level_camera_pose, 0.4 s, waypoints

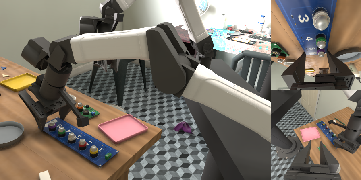R -51 281 697, 13 63 -77, -96 -11 -25, 30. L -207 418 589, -39 88 28, -58 0 -81, 69. Camera 1212, 3 45 89, 100 -8 0
R487570424513563423404489475030 L448605397461588528442500419069

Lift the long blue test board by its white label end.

L451601396464589527443501418059
